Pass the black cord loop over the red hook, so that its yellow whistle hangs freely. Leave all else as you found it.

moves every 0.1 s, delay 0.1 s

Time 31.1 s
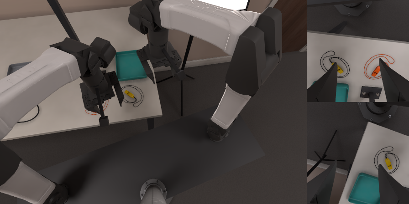C566 R506626330499600500407499464075 L458636305501600500407501464075 E479566

hold
E511490
E536467
E566439
E586420
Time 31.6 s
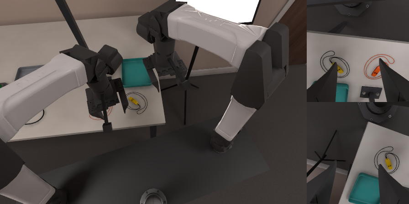C564 R513627326499600500405499469075 L464637303501600500405501469075 E486559

E586420
E563442
hold
hold
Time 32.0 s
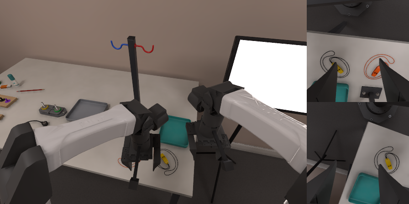C545 R545632313499600501400499504075 L491642309501600500400501504075 E504543

hold
hold
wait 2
R494503501500493500486 L492500501
R488507502500486500471 L483500501
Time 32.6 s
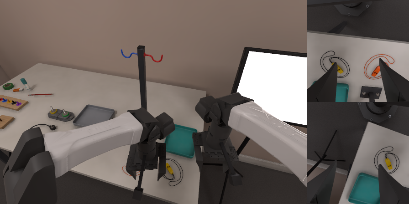C542 R551630313499600501400499508075 L497640311501600500400501508075 E505542

R481512504500477500500 L472500502
R476516506500470500484 L464499504
R474518506500467500500 L460499504
R473519505501466500486 L459499503
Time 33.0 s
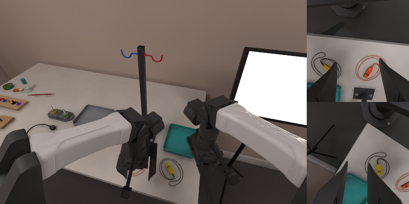C542 R544635314499600500403499475031 L486640312500600500400500508075 E505542

R473520504501466500500 L460499502
R474522504500466500500 L461500503
R476523505500466500500 L468500502
R477524505500466500500 L476499502
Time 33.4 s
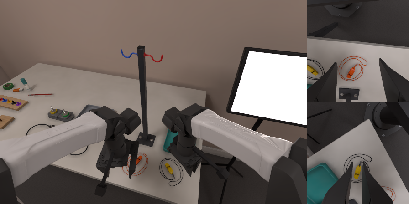C542 R534643315499600500425499434017 L470640313500600500400500508075 E505542

R478525505500466500500 L487499501
R480527504501466499500
R482529504501466500500
R485530502500466500500
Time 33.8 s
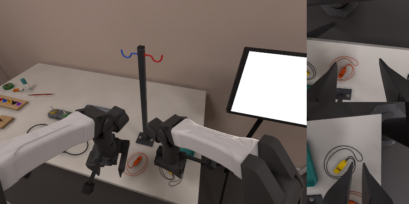C542 R525653317500600500463500407017 L465640314502600500400502506075 E505542

R491526500499472499500
R495520499500480499500
R498512499500489499500
R499506500
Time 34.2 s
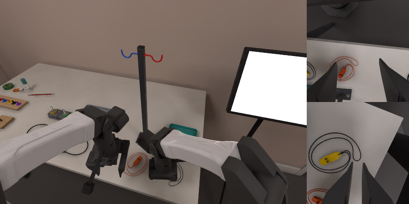C542 R522662318500600500497500400017 L465640314500600500400500508075 E505542

hold
R499503500500499500500
hold
hold
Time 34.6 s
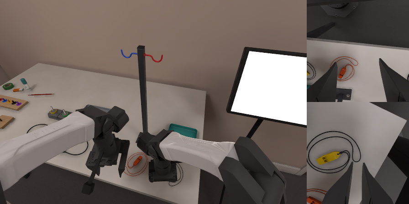C542 R522662317500600500498500400017 L465640314500600500400500508075 E505542

R500507498
R499513496500499501500
R499518494
R499520494501500501500
R499520495501500501500
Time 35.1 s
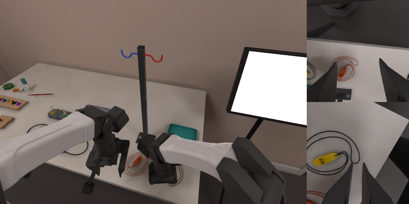C542 R522667316499600500499500400017 L465640314500600500400500508075 E505542

R499519496
R500516498500500501500
R500512499
R500508498
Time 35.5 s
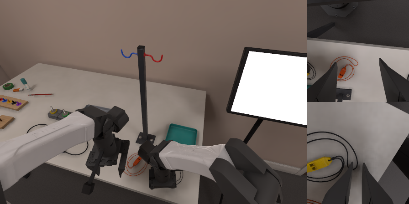C542 R521673315497600502499502400017 L465640314500600500400500508075 E505542

hold
hold
R500503498499500500497
hold
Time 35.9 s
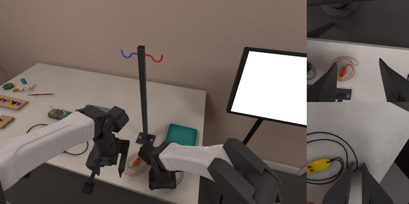C542 R521674315497600502499502400016 L465640314500600500400500508075 E505542

R499503499500499500497
hold
R501503499499500500497
hold
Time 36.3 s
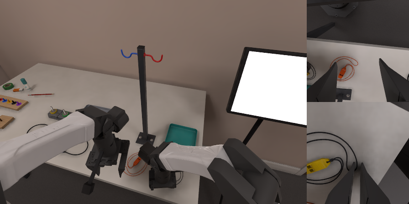C542 R521674315497600502499502400006 L465640314500600500400500508075 E505542

R499504498500500500497
hold
R501503499
hold
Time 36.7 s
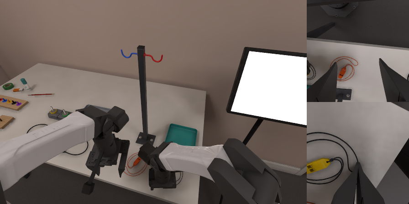C542 R521674315497600502498502400000 L465640314500600500400500508075 E505542

hold
hold
hold
hold
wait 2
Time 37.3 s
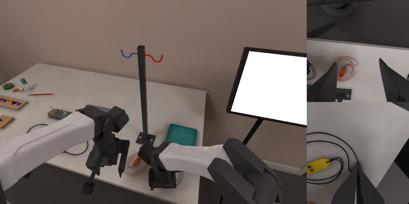C542 R521674315497600502498502400000 L465640314500600500400500508075 E505542

hold
hold
hold
hold
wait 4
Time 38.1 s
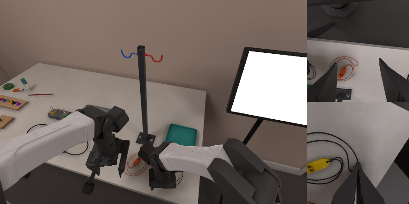C542 R521674315497600502498502400000 L465640314500600500400500508075 E505542

hold
hold
hold
hold
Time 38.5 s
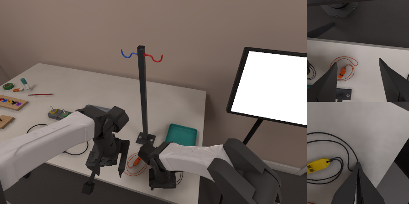C542 R521674315497600502498502400000 L465640314500600500400500508075 E505542

hold
hold
hold
hold
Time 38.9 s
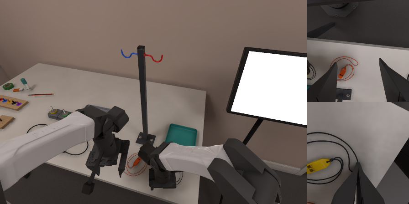C542 R521674315497600502498502400000 L465640314500600500400500508075 E505542

hold
hold
hold
hold
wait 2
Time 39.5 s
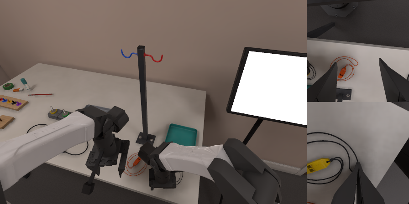C542 R521674315497600502498502400000 L465640314500600500400500508075 E505542

hold
hold
hold
hold
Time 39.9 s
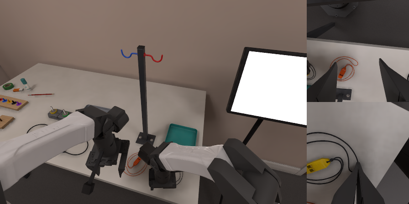C542 R521674315497600502498502400000 L465640314500600500400500508075 E505542

hold
hold
hold
hold
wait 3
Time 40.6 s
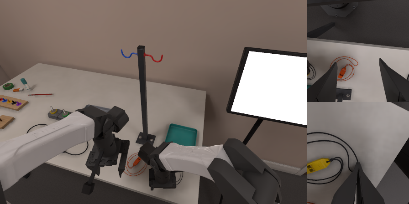C542 R521674315497600502498502400000 L465640314500600500400500508075 E505542

hold
hold
hold
hold
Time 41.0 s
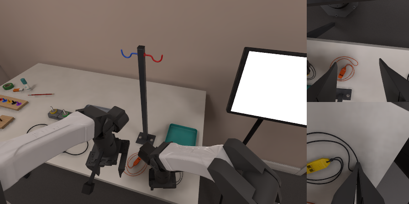C542 R521674315497600502498502400000 L465640314500600500400500508075 E505542

hold
hold
hold
hold
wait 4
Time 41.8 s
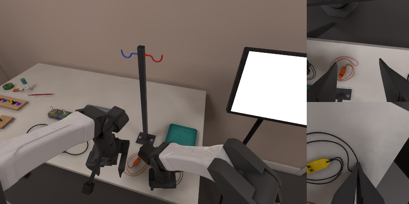C542 R521674315497600502498502400000 L465640314500600500400500508075 E505542

hold
hold
hold
hold
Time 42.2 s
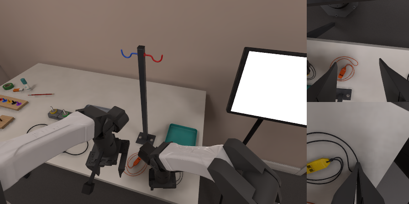C542 R521674315497600502498502400000 L465640314500600500400500508075 E505542

hold
hold
hold
hold
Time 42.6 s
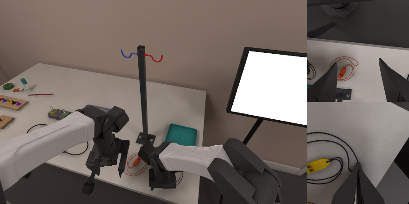C542 R521674315497600502498502400000 L465640314500600500400500508075 E505542

hold
hold
hold
hold
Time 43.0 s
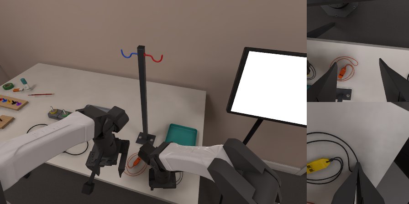C542 R521674315497600502498502400000 L465640314500600500400500508075 E505542

hold
hold
hold
hold
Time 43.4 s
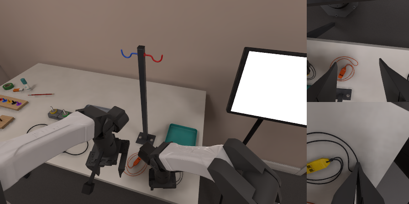C542 R521674315497600502498502400000 L465640314500600500400500508075 E505542

hold
hold
hold
hold
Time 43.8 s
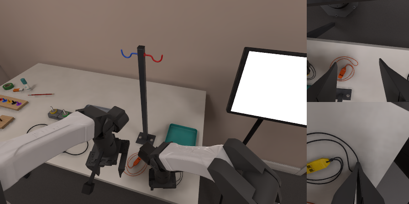C542 R521674315497600502498502400000 L465640314500600500400500508075 E505542

hold
hold
hold
hold
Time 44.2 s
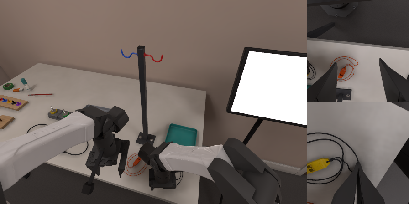C542 R521674315497600502498502400000 L465640314500600500400500508075 E505542

hold
hold
hold
hold
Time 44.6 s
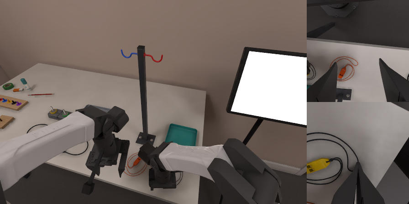C542 R521674315497600502498502400000 L465640314500600500400500508075 E505542

hold
hold
hold
hold
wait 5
